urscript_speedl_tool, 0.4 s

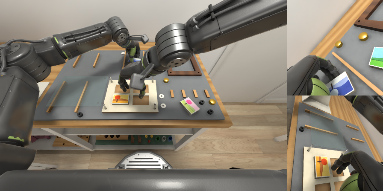R -38 317 248, -1 100 -3, -83 1 56, 52, tips 15 14 124, 24 81 126, 6 80 125, -10 40 66, -21 39 59. L -51 380 524, 0 100 0, -31 0 -95, 43, tips 15 -16 124, 24 -74 125, 7 -74 125, -10 -40 66, -22 -39 60. Base. Head 0 54. Camera 409, 0 81 59, 100 0 0

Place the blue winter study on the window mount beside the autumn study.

speedl(in_tool([-0.042, -0.071, -0.013, 0.00, -0.01, 0.68]), a=5) # right
rq_move(114) # right
set_thumb([0.000, 0.000, 0.000]) # right
set_index([0.000, 0.000, 0.000]) # right
set_middle([0.000, 0.000, 0.000]) # right
set_ring([0.000, 0.000, 0.000]) # right
set_little([0.000, 0.000, 0.000]) # right
speedl(in_tool([0.001, 0.003, -0.018, 0.00, 0.00, 0.08]), a=5) # left
rq_move(184) # left
set_thumb([0.001, -0.018, -0.001]) # left
set_index([-0.002, 0.011, -0.001]) # left
set_middle([-0.001, 0.008, -0.001]) # left
set_ring([0.000, 0.000, -0.007]) # left
set_little([0.002, 0.000, -0.008]) # left
set_base([0.000, 0.000, 0.000])
set_head([0.00, 0.00])
